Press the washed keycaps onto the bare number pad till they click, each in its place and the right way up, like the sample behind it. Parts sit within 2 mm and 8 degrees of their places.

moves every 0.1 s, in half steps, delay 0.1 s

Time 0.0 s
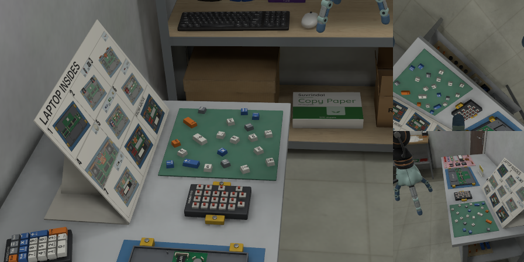C536 R570662582499600500512500401142t500418647i571541647m429541647e651574602

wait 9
R501500503t500501500i499500500m501500500
R505500512t500512500i490494500m510494500
R508500528501504498500
R517500552501510498500t500510499i491495499m509495499
R525500573500518500500t500507499i491495499m509495499
R534498597500528500500t500506500i490495500m510495500
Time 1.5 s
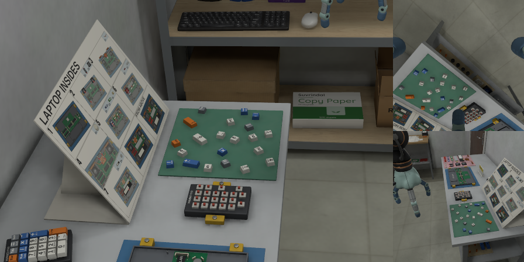C536 R573663590500600500507500400121t500431647i559534647m441534647e655573604

R537498613500534500500t500505500i490494500m510494500
R536500610500534500500t500506500i489494500m511494500
R535500606502532501500t500507500i490494500m510494500
R530500589503526499500t500508500i490494500m510494500
R524500571503518499500t500508500i490494500m510494500
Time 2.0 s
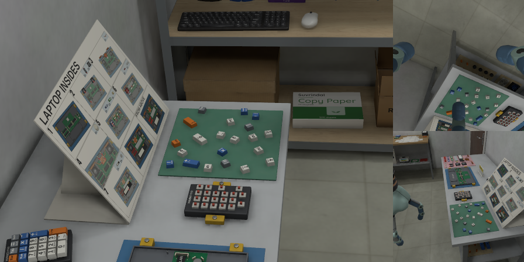C536 R582662619499600499478499402091t500441647i544526647m456526647e664571607

R514500549503510499500t500509500i490494500m510494500
R508500528t500509500i490494500m510494500
R504500514t500511500i490494500m510494500
R503500505500500500500t500512500i490494500m510494500
R500500500t500512500i489494500m511494500
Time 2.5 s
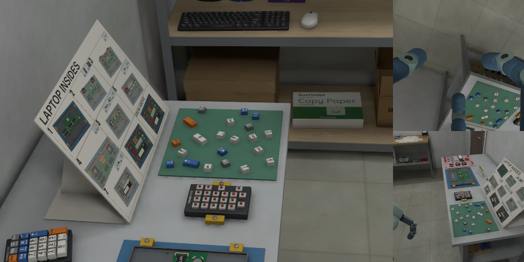C536 R586662628500600500472500404058t500456647i529517647m471517647e665571608

Rt500512500i490494500m510494500
Rt500512500i495497500m505497500
Rt500512500i496498500m504498500
Rt500504498i493496497m507496497
Rt500516493i476486487m524486487
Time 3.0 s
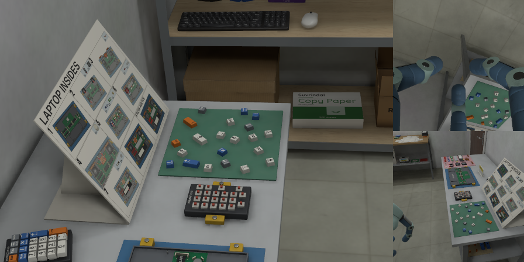C536 R586662628500600500472500404030t500475647i519511647m481511647e665571608

Rt500505498i494496497m506496497
Rt500515495i486492491m514492491 B502502499
Rt500494504i510507505m490507505 B507506496
Rt500495504i511507506m489507506 B512512493
B518517489
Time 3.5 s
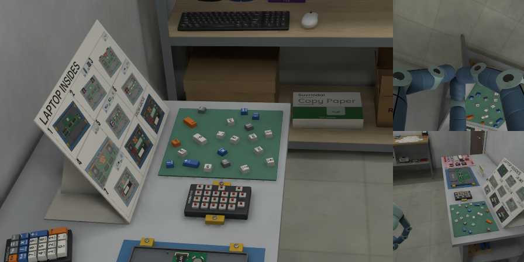C536 R585662627500600500471500404008t500484644i509505642m491505642e662571605

B523522487
B528526484
Ri501501500m499501500 B531529482
B534532480
B536534479
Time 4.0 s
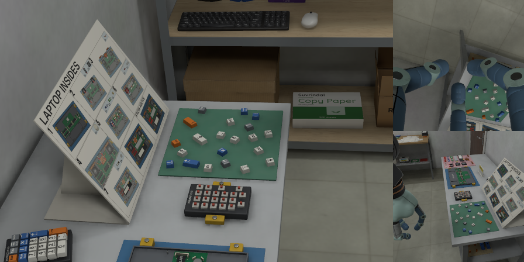C536 R573662617500600500466500406025t500479647i518510647m482510647e649571590

B538536478
B539536477
B538535478
B536534479
B534532480
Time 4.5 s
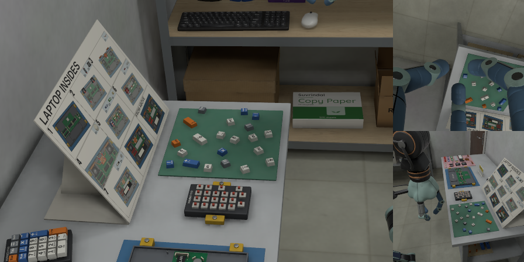C536 R555662604500600500458500409025t500479647i518510647m482510646e629571571

B532530481
B528527483
B524523486
B519518488
B514513491
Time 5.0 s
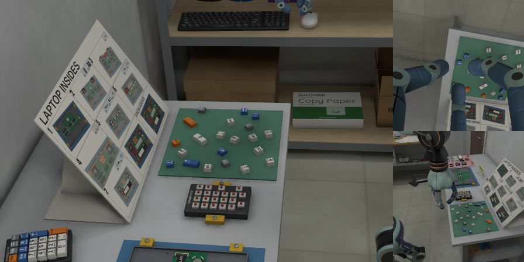C536 R542662595500600500452500412025t500479647i518510647m482510646e614571558

B508508495
hold
hold
hold
hold
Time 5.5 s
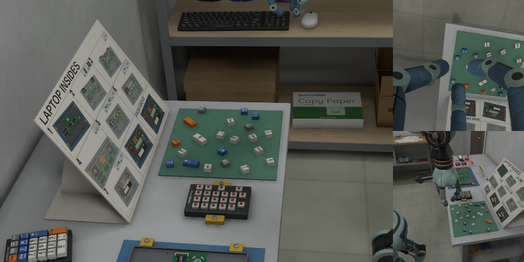C536 R540662594500600500451500413025t500479647i518510647m482510646e612571556

hold
R487500489500498500500
R474500478500494500500
R451504462500478500500
R430506446500462500500
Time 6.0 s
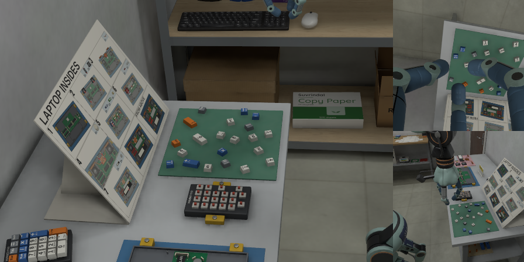C536 R536662591500600500455500411025t500479647i518510647m482510646e609571557

R410510428500448500500
R399516419498438500500
R395526415498434502500
R395536417498434502500
R399546419500434502500
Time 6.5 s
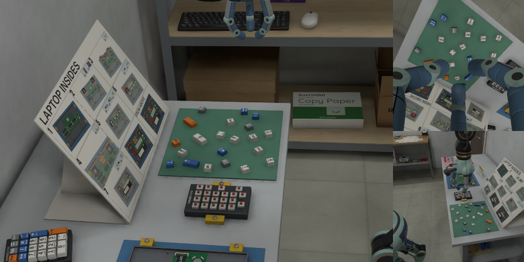C536 R510667570501600500506500400025t500479647i518510646m482510646e588578558

R404556424500434502500
R410570428498434502500
R417586435498434502500
R428602446498434502500
R442614455498434502500
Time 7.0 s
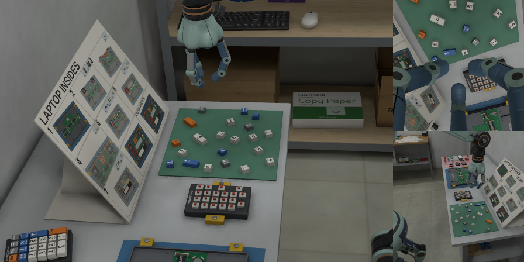C536 R486686551501600501563500422025t500479647i518510646m482510646e564594552

R459618468498438504500
R472620480498440504500
R485604491500454502500
R492586495500468502500
R498560498500484502500
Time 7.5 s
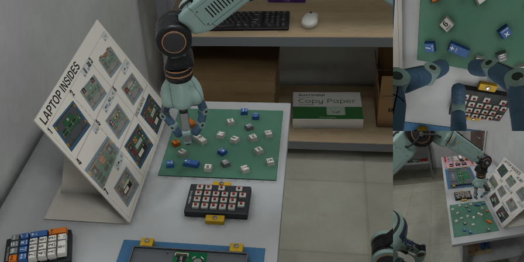C536 R477715544501600501593499463025t500479647i518510646m482510646e551610549

R502538500
R500518502
R500506502
hold
hold
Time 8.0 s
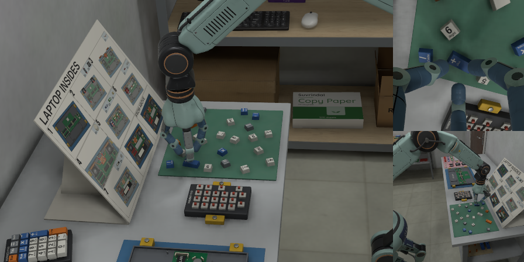C536 R477722544500600500594500467025t500479647i518510646m482510646e549612549

R498510502
R496522504498500500500
R496528504
R498526502
R500518500
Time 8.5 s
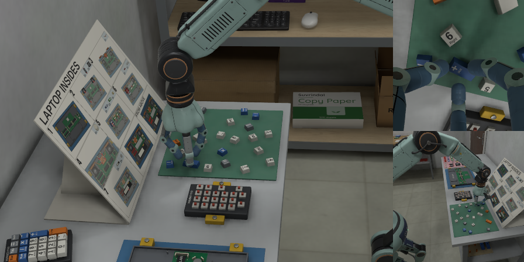C536 R476728545500600499594500467025t500479647i518510646m482510646e547615550

R500510500
R500504500
hold
Rt500505500i496498500m504498500
hold
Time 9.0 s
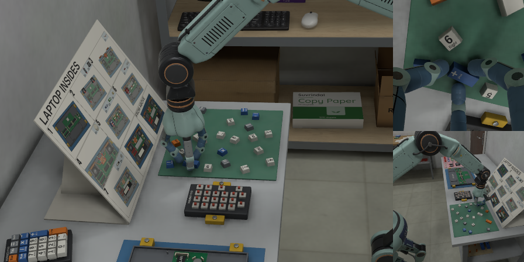C536 R476729544500600499594500467024t500480647i517510647m483510647e547616550

Rt500505500i496498500m504498500
Rt500505500i496497500m504497500
Rt500503500i496497500m502499500
Rt500502498i497498498m503498498
Rt500502498
hold
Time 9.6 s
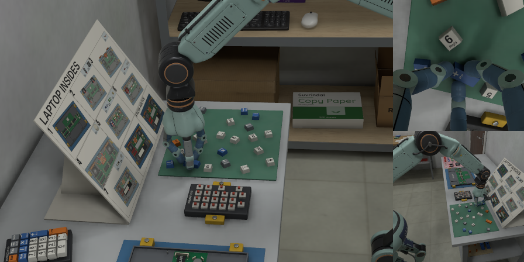C536 R476729544500600500594500467016t500485647i514508647m486508647e547616550

hold
R500496500
R500492500
R500486500
R500482500
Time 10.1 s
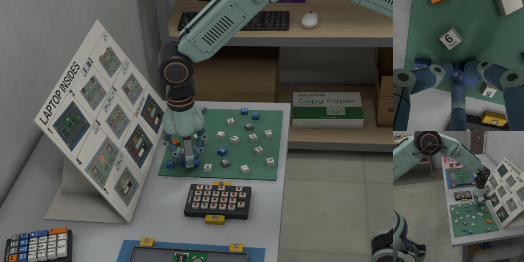C536 R477728544500600500594500467016t500485646i514508646m486508646e547615550

R500488500
hold
hold
R500486496
R507470491500498500500
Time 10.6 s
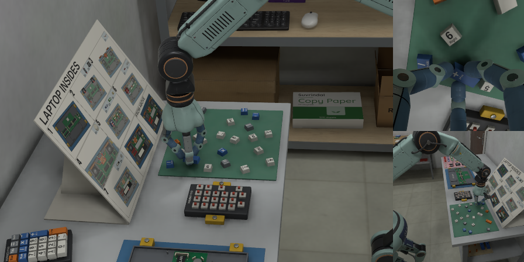C536 R477726544500600500594500467016t500485646i514508646m486508646e548613550

R523462468500492500500
R539460439500486500500
R553470416500480500500
R560484407500478500500
R553496416500482500500
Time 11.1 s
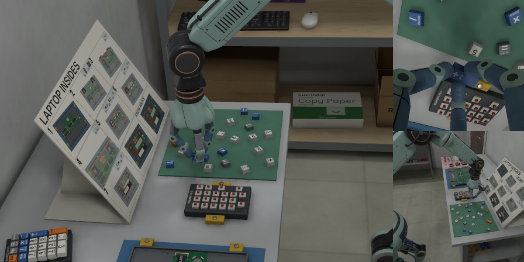C536 R486717530500600500598500479016t500485646i514508646m486508646e557603542

R542506433500486500500
R525516462
R509520485
R502516496
R500508500
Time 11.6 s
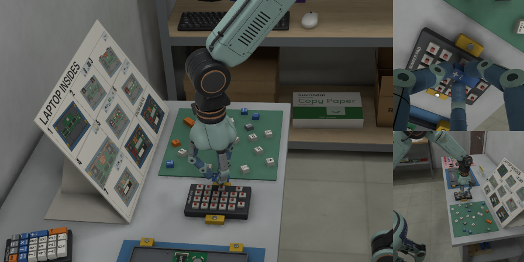C536 R494720517500600500599500487016t500485646i514508646m486508646e558602537

hold
hold
hold
R500508500
R500514500
R500514500
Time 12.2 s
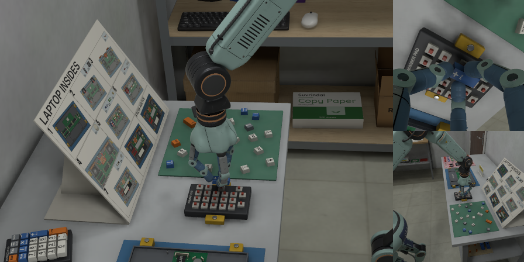C536 R494721517500600500599500487016t500485646i514508646m486508646e557603537

R500508500
hold
hold
R500504500
R500508500
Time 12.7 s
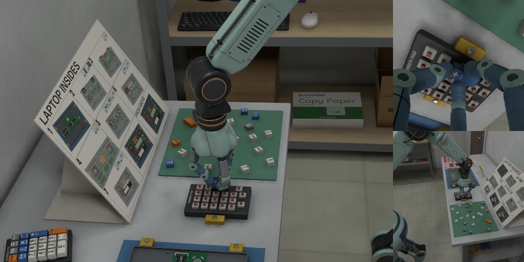C536 R494723517500600500599500487016t500485646i514508646m486508646e557604537

hold
Rt500501499i498500499m502500499
Rt500501500i499500500m501500500
Rt500499500i501501500m499501500
Rt500497500i503501500m497501500
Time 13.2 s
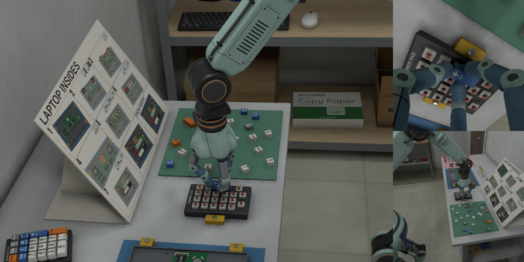C536 R494724517500600500599500487017t500484646i515508646m485508646e557604537

hold
Rm498501500
hold
R498492500t500498501
R500484500502500502500t500503501i496498500m504498500
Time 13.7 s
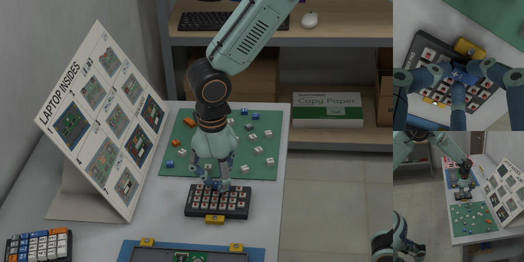C536 R494723517500600500599500487022t500482646i517509646m483510646e557604537

R508482501504500518500
R516486499505500535500t500505500i496498500m504498500
R514490497504500526500t500505500i496498500m504498500
R506496497501500510500t500505500i496498500m504498500
Rt500505500i496498500m504498500
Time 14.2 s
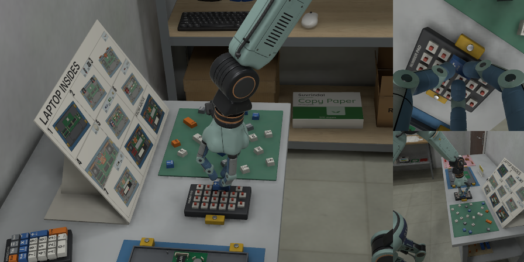C536 R496720517482598503597518487009t500489647i512506647m488507647e564596536

Rt500505500i496498500m504498500
Rt500505500i496498500m504498500
Rt500504500i496498500m504497500
R500506500i495497500m505497500
R500512500t500503499i497498499m503498499
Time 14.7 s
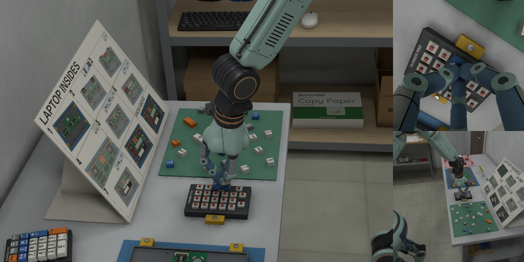C536 R496720517482598503597518487000t500493648i508505648m492505648e564597536

R500518500t500505497i496497497m504497497
R500522500t500505498i495497497m505497497
R500528502t500505498
R500530502
R498530502i496498499
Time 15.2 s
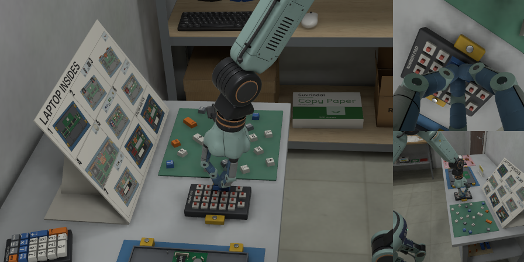C536 R496722517481598502597519487000t500493648i507503646m493503646e562598536

R498528502m504499499
R498510502
R496492504i496499499
R486478519500508498500t500501498i500501499m501501499
R477470536498524498500t500492499i506504499m494503499
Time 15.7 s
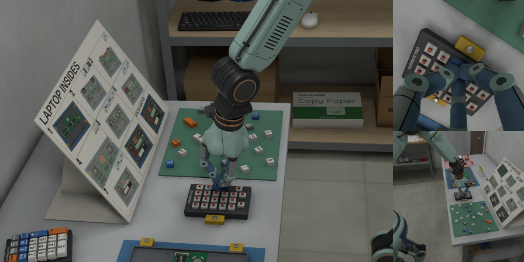C536 R495720519483598503597518484000t500493648i507504647m493504647e563597537

R463480559497554494500t500486499i510506499m490506499
R452492574497580490500i510506500m490506500
R447500582495594488500t500492500
R447502582493596489500
R447506582491596493500
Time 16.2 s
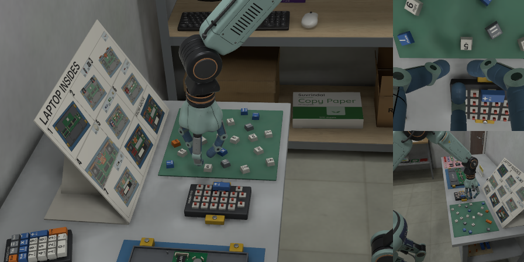C536 R483717538495600506563508423025t500479647i518511646m482510646e555604545

R449512580490594495500
R456524570492578497500
R467534553494554497500
R483534529496528500500
R495530512
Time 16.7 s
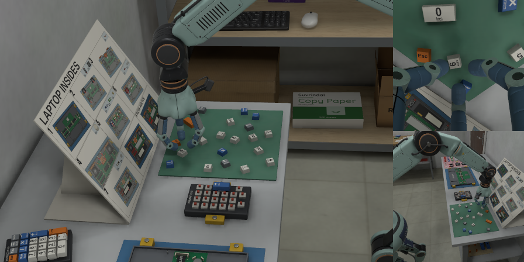C536 R473724554501600500507500400026t500479647i518511646m482511646e546616554

R500516500
hold
hold
hold
R500508500
R500516500500502500500
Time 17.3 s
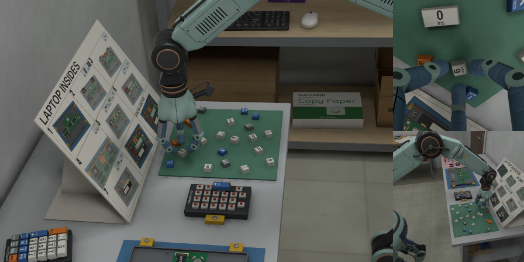C536 R473727554500600500507500400026t500479647i518511646m482511646e546617555

R500516500
R498510500
hold
R500502500
Rt500505500i496498500m504498500
hold
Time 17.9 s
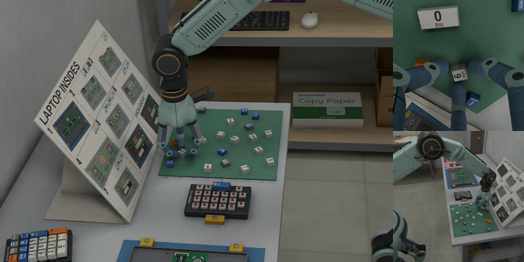C536 R472729554500600500506500400026t500479647i518511646m482511646e545619555

Rt500505500i496498500m504498500
Rt500505500i496497500m504497500
Rt500505500i496497500m504497500
Rt500501499i499499499m501499499
Rt500502498i498498498m503498498
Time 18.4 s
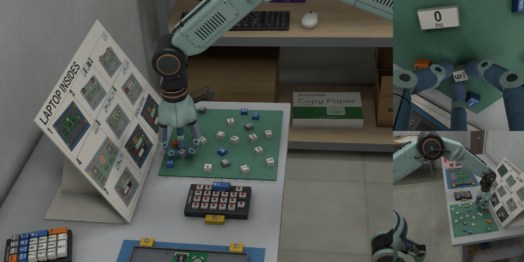C536 R472729554500600500506500400015t500485648i514509647m486508647e545619555

hold
Rm502499499
R500496500
R500492500
R500486500
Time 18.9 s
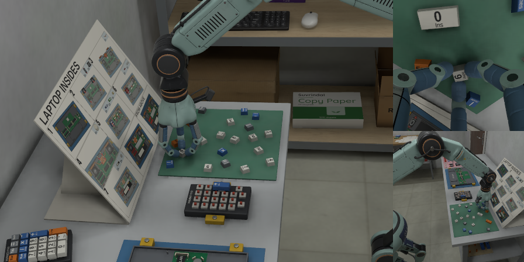C536 R472729554500600500506500400016t500484647i514508646m486508646e545618555

R500482500
R500488500
R500496500
hold
hold
R502486496502498500500
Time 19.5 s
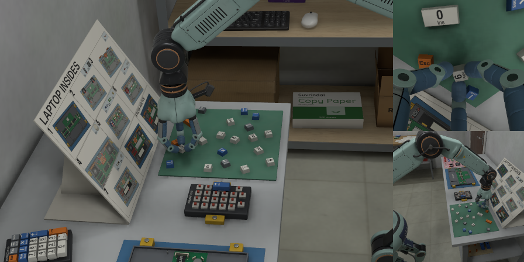C536 R472726554500600500506500400016t500485647i514508646m486508646e546617555

R509470487502496500500
R524462458506486501500
R540462429510472501500
R557470400514462503500
R568482387518456506500
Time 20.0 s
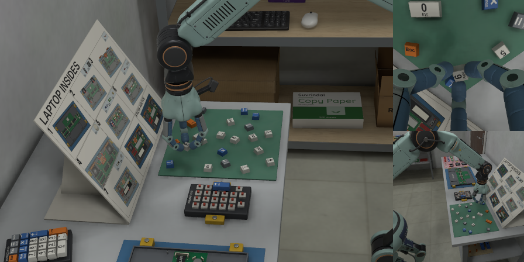C536 R479718543498600505521506402016t500484647i514508646m486508646e553606546

R570494384518454506500i498499499m502498499
R566502387516456505500
R556512406512466505500
R542520431508478505500
R526528460504488502500
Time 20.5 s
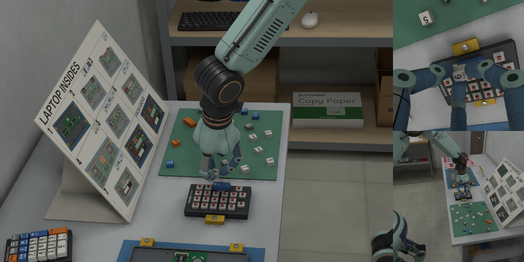C536 R496718515488598517554521418016t500485647i514509646m486508646e562600530

R509528485
R500518496
R500508500
R500502500
hold
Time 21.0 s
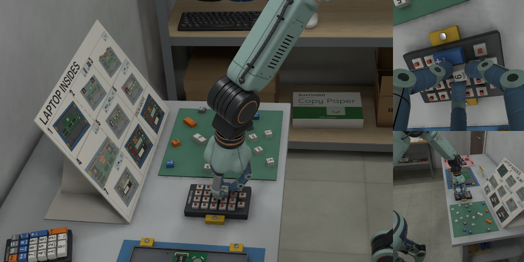C536 R498723512487598518556522420016t500485647i514509646m486508646e561601528

hold
hold
R500502500
R500504500
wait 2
Rt500501500i499500500m501500500
Rt500499500i501501500m499501500
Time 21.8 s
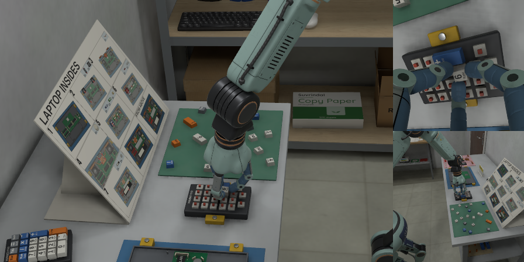C536 R498723512487598518556522420016t500485646i514509646m486508646e561602528

Rt500497500i503501500m497502500
hold
Ri502501500
R500500500
R500492500i502502501
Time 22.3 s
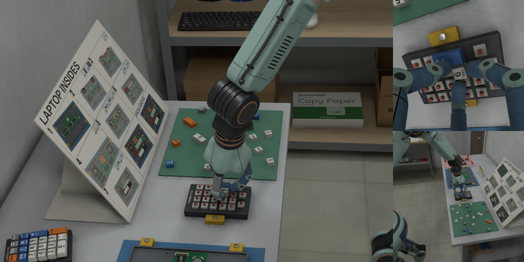C536 R498723512487598518556522420019t500482647i515509646m485509646e561602528

R500484500t500505500i498499501m502498501
R500482502496498498500
R498486504494498496500t500505500i496497500m504497500
Rt500505500i496497500m505497500
R498498502498500498500t500505500i496497500m505498500
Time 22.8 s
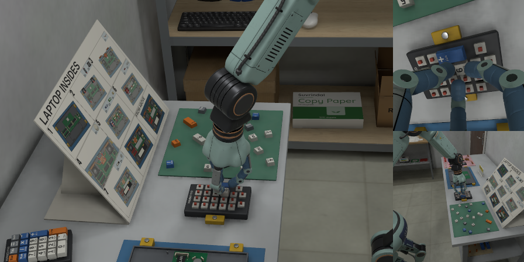C536 R497720512489598515557519420011t500488647i513508647m488507647e562600530

R500500500t500505500i495497500m505498500
Rt500505500i495497500m505497500
Rt500505500i495497500m505497500
Ri495497500m505497500
Rt500504498i496497497m505497497
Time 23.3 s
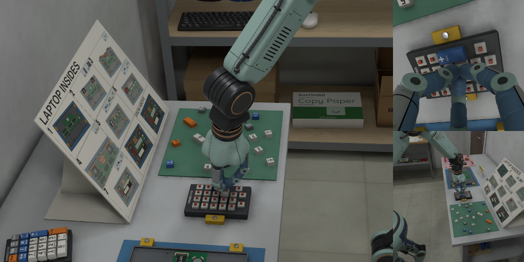C536 R497720512490598515557518420000t500493648i508504648m493504648e562600530

R502500502t500505498i495497497m506496497
Ri495497497
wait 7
Rt500504498m505497497
hold
hold
hold
hold
R500506500
R500512500
R500518500
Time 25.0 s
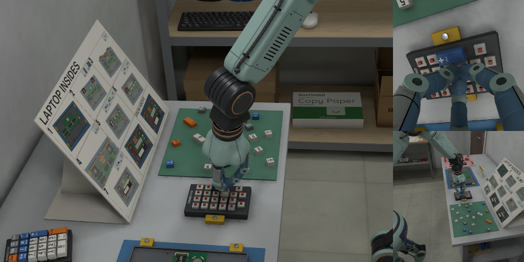C536 R498721512490598515557518420000t500494648i507504648m494505648e562600530

R500522500
R500528500t500504498m504498498
R498530502t500504497
R498530502t500504497
R498526504m503500499
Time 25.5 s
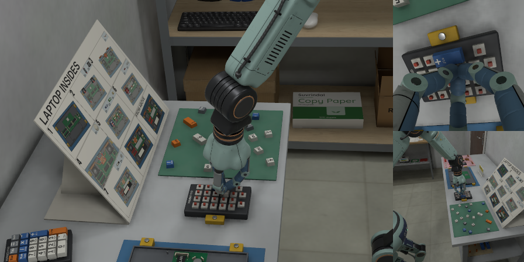C536 R498722512489598514557518420000t500492648i508502646m494502646e561601530

R498510504
R497490508t500504498i495500499m503501499
R492478521t500499499i499502500m499503500
R487472539498500500500t500490500i506504500m492506500
R480480569496500498500t500485500i511507500m488508500
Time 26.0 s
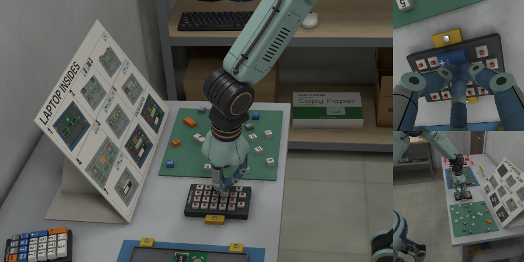C536 R497719515490598515557518420001t500491647i507504647m493505647e562599533

R470492598494498496500
R464498613492498495500i507504500
R462500621492498495500t500498500m497501500
R461500623494498496500
R463502625494498496500t500501500m500499500
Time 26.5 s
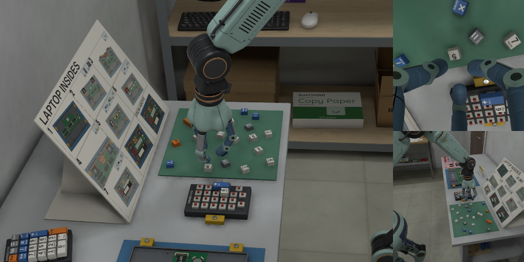C536 R488717543494599508559510420027t500477647i518510647m481512647e558601549

R464502619492496495500
R464502619492496495500
R464506617494498496500t500501500m500499500
R467514606494498496500
R473526582
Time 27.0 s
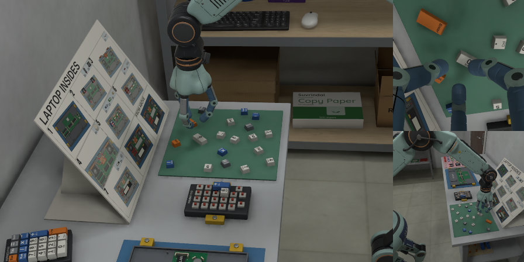C536 R478718576499600501562502421026t500479647i518511647m481511647e551611566

R481534557498498498500
R491532529
R499526510
R500514500
R500504498
